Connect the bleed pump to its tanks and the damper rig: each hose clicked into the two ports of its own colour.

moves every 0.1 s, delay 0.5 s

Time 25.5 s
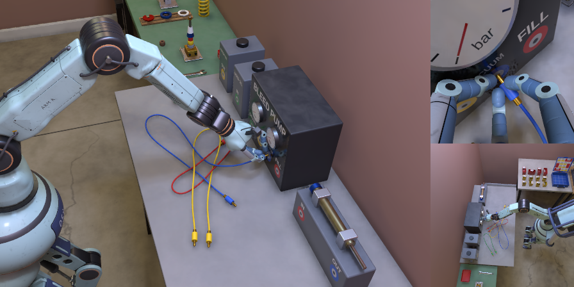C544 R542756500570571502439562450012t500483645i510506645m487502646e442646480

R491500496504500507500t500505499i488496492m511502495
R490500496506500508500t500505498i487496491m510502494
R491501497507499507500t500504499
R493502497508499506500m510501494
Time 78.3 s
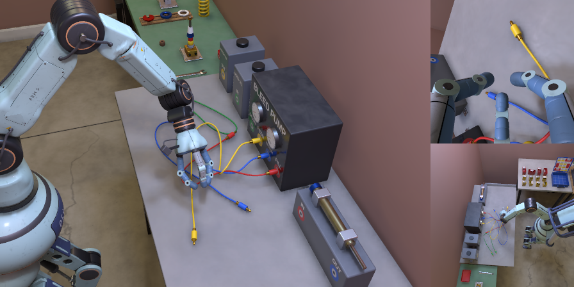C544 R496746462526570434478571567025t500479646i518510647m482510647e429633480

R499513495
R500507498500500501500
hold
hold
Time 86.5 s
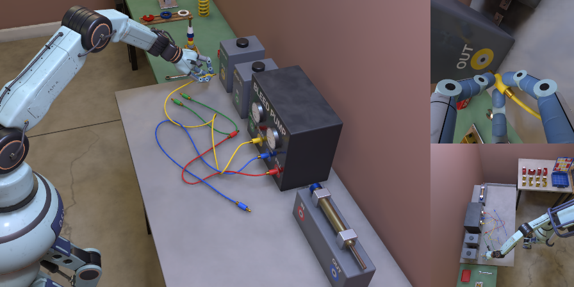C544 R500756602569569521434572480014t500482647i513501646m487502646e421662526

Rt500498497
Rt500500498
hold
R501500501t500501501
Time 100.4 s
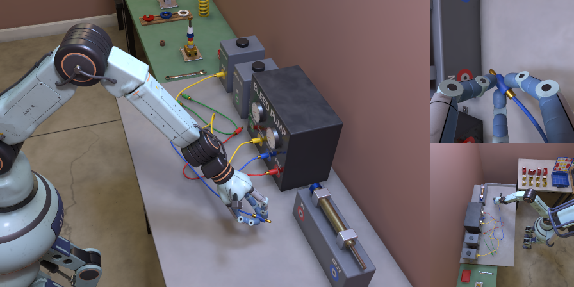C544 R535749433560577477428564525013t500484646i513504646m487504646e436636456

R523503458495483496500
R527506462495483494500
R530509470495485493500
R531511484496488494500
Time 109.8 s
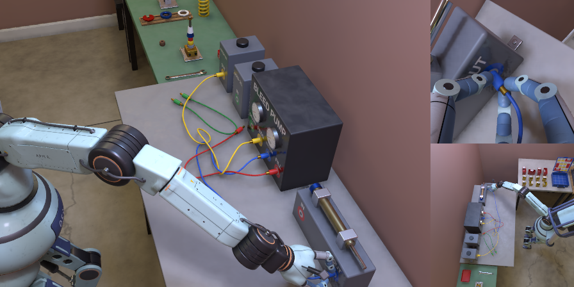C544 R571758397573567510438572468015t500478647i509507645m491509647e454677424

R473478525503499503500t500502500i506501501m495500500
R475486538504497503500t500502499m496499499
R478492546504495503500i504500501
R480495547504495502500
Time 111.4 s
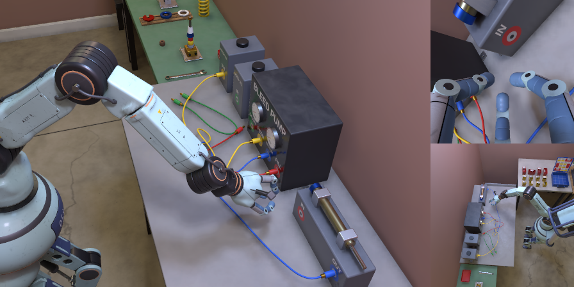C544 R541745451566569531439572468024t500480646i517510646m483511646e439640446

R485501549501493499500
R485502548501493498500
R485502548501493498500
R485503548501493499500
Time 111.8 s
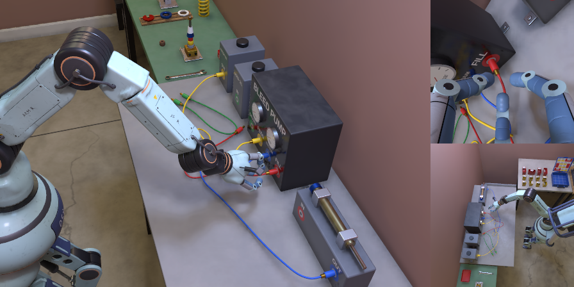C544 R534745472563567538443574464024t500480646i517510646m483511646e437636454

R486503548501493499500
R486505549501493499500
R486506548501493499500
R487508547501493499500
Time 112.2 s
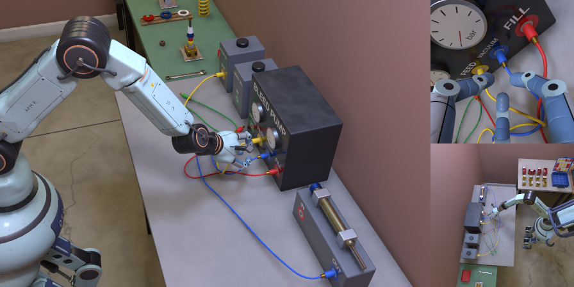C544 R528746493561565545448576460024t500480646i517510646m483511646e435635462

R491513538501494500500
R496518528500495501500
R500516515500497501500
R501513506
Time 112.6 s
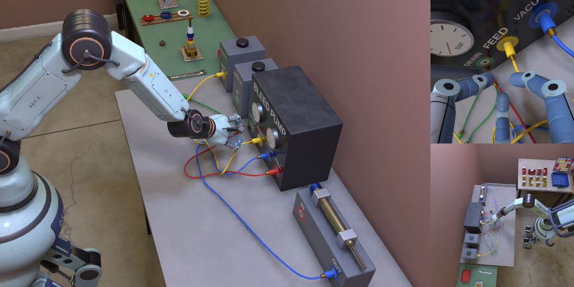C544 R522748515557564552454577456024t500480646i517510646m483511646e435636470

R501506501
R500502500
hold
hold
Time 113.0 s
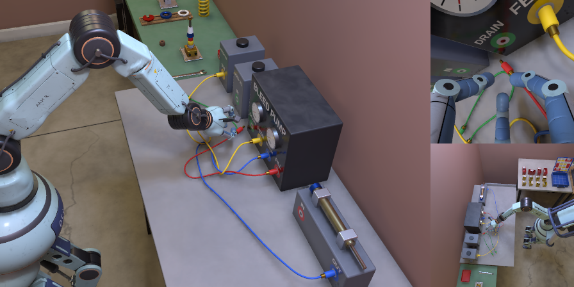C544 R518754530552564556457577452024t500480646i517510646m483511646e437640477

R501504499
R502508499
R502515499
R502519499
R502520500500501500500
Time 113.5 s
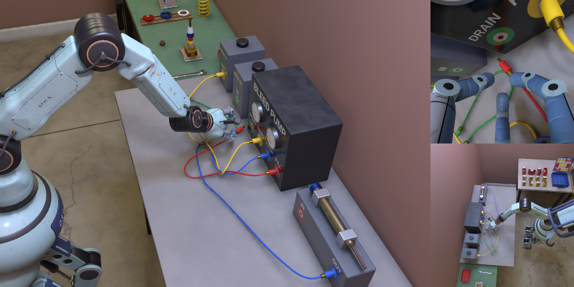C544 R518756531552564557457577452024t500480646i517510646m483511646e439643479

R502517501
R501512501
R500508500
R501503502
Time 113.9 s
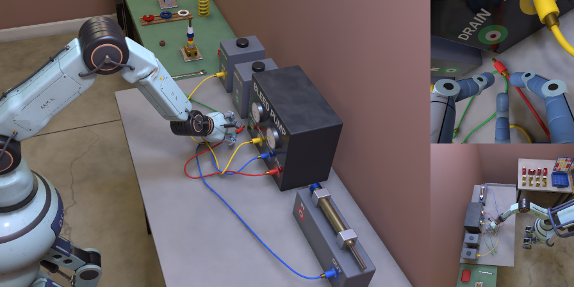C544 R519761530552564557457577452024t500480646i517510646m483511646e441645479

R502501504
R504500507
R505500509m499500501
R505500510
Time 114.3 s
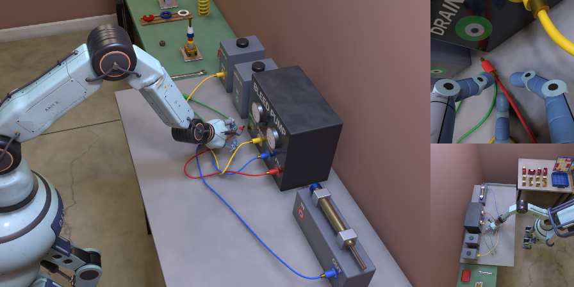C544 R520767531552564557457577453024t500480646i517510646m483511646e445650480

R505500510
R506500510
R507500509m500501500
R508500507
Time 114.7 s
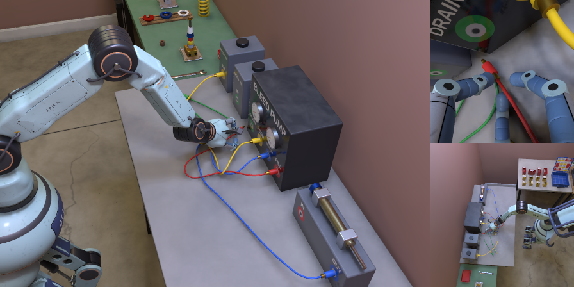C544 R521768533552564556457577453024t500480646i517510646m483510646e445651481

R508501505
R506501504
R504501503
R503501502
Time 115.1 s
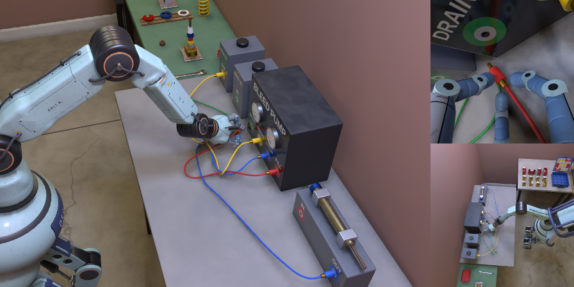C544 R523768537552564556457577453024t500480646i517510646m483509647e446653483

R501501501
Rm499502501
Ri501501500
hold
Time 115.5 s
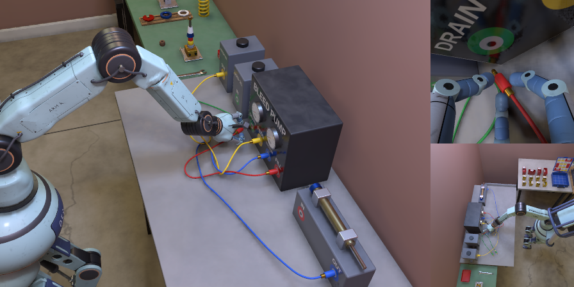C544 R526768539552564556457577453023t500480646i517509646m483509646e446655484

R501501501500500501500m498503501
R501501502501501501500i500502501
R501502502501502501500
Rm498503501
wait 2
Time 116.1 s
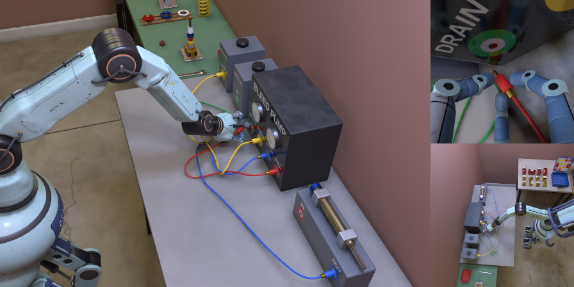C544 R526768539552564556457577453023t500480646i517509646m483509646e447655485

Rt500503500i482491493m518490493
Ri479489490m520489490
R501501501i483491492m518491492
Ri484497493m516497493
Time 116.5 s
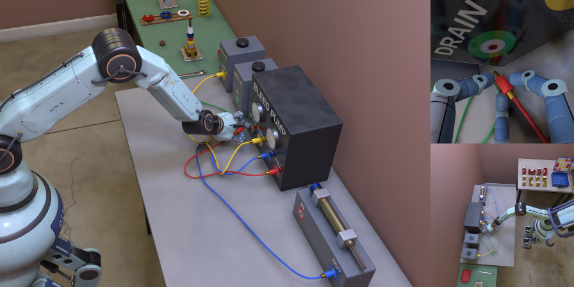C544 R527768540552564556455577454024t500480646i517509646m483509646e447656485

Ri484500494m516499494
Rt500501500
Ri484499493
hold
hold
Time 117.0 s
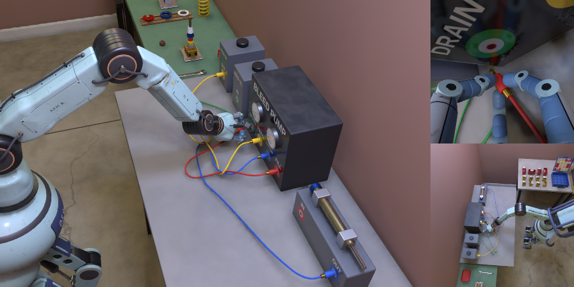C544 R527768540552564556455577454014t500482646i513502645m487502645e447656485

R500493500
R500485499501500499500
R499472495501500498500
R500463489501501497500
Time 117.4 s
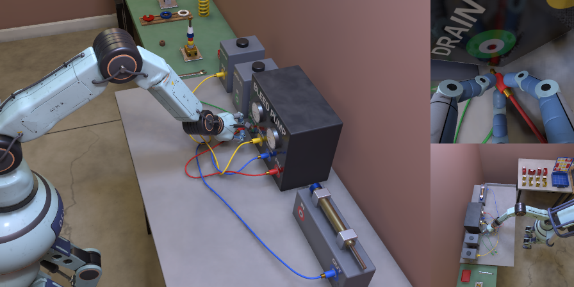C544 R527768540552564556455577454013t500483647i513503646m487503646e447656485

R502465475501504498500
R503476461500506500500
R504485453500507501500
R504492450499507502500
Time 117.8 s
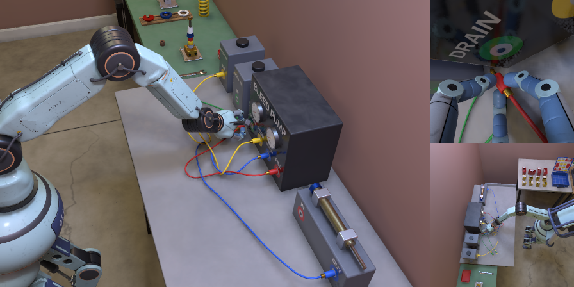C544 R527764540553563557456577455013t500483647i513503646m487503646e446654485

R504496449499507502500
R504497449499508502500
R504498449499508502500
R505499449500508502500
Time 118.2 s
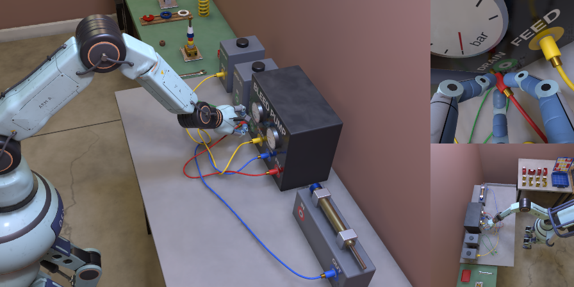C544 R528751527558562553454579458013t500483647i513503646m487503646e440643478

R505500450500509502500
R505501448499509502500
R505502449499508501500
R505502449500508501500
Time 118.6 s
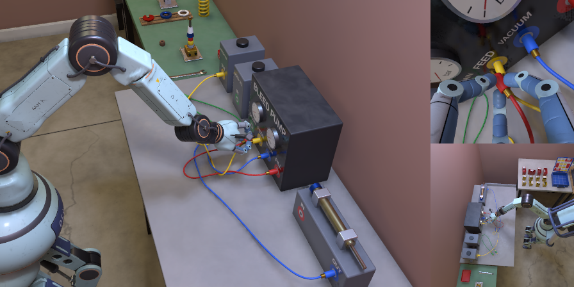C544 R530749505562564546448577463013t500483647i513503646m487503646e438639469

R506502449500509501500
R507502450499509501500
R509503450499508500500
R511503449499508499500
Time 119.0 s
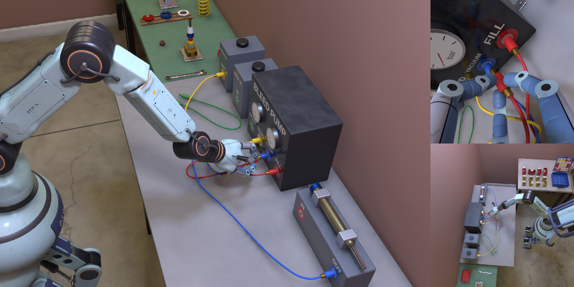C544 R532749482565566538442575470013t500483647i513503646m487503646e437637460

R515506452499507499500
R520508458499506498500
R525511475499503497500
R528513492499500497500
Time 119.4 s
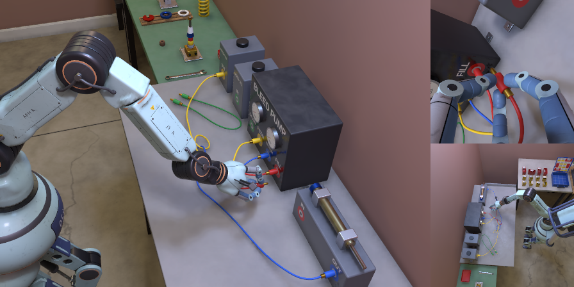C544 R534750460569567529437575477014t500483647i513504646m486503646e438638452

R522510501
R514506503500499498500
R506502502
hold
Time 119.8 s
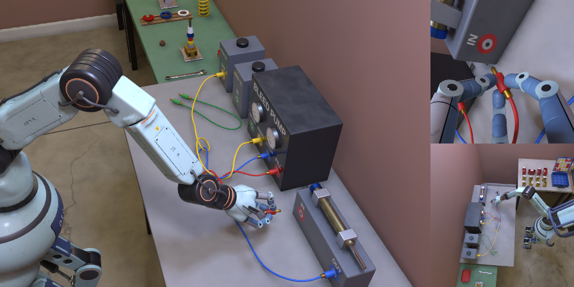C544 R542753440573565522437576483014t500483647i512505646m486503646e441643444

hold
hold
R505501503500498500500
R509502505500495500500
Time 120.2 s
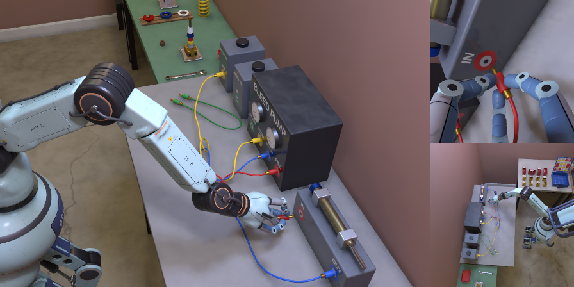C544 R550757440574563523440577481014t500483647i512505646m486503646e447651442

R510502504500495500500
R508501503
R507500503500499500500
R507500502
R506500501
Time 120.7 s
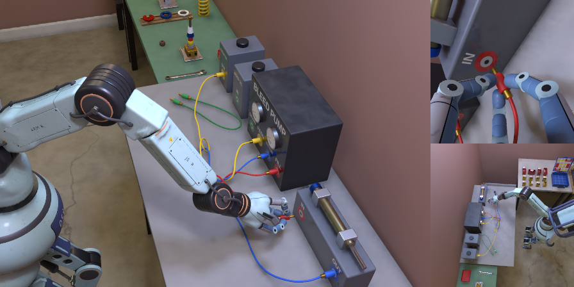C544 R551757441574563524440578481014t500483647i512505646m486503646e447652442

R504500501
R503499500
R503500499
hold
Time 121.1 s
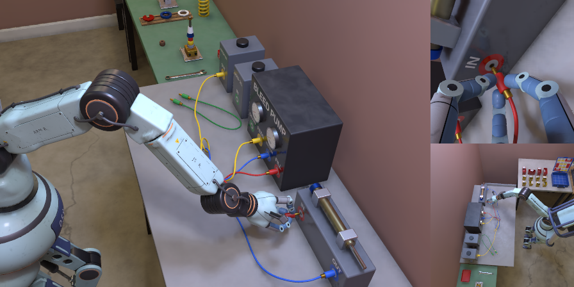C544 R554758443573563527441578478014t500483647i512505646m486503646e449655442

R503500498
R503500498
R504500498501500501500
R506500499507500502500
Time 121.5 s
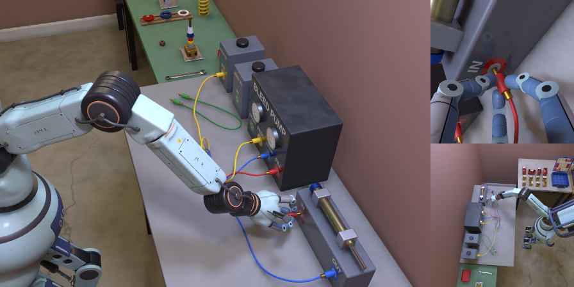C544 R556757443573563527441578478014t500483647i511506646m485503647e450656442

R508500499514500504500
R508500499518500505500
R505501498517500505500
R504500499511500503500
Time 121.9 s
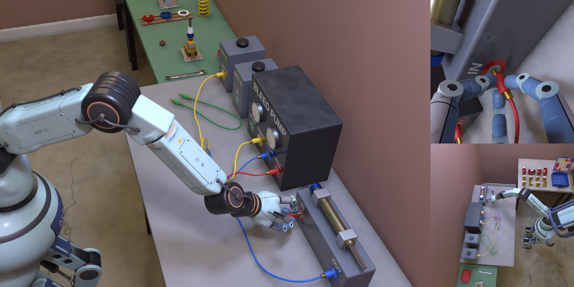C544 R556757442573563527441578478014t500483647i511506646m485503647e450656442

R503500500503500501500
R503499502493500498500
R503499503486500495500
R503499503483500494500
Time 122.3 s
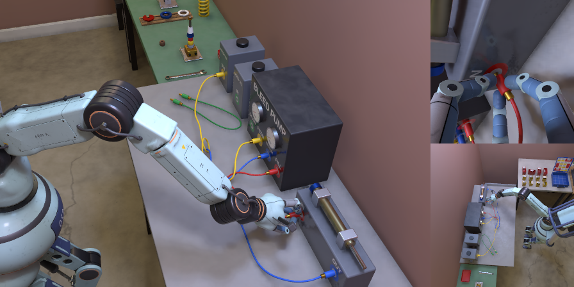C544 R558757442569561538437577491014t500483647i511506645m485504647e451660438

R503500503483500494500
R503500502489501497500
hold
R503501501499500499500
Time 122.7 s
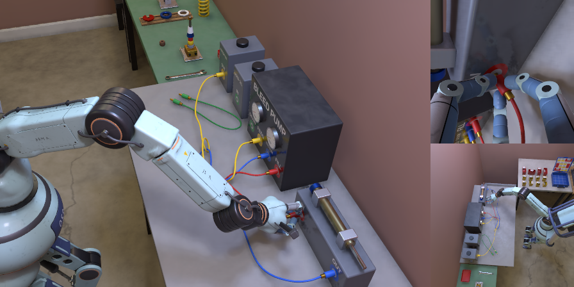C544 R558757442568561541435576495014t500483647i511506645m485505647e452661437

hold
hold
R502500500i489496495m513496494
R501500500i496499498m505499498
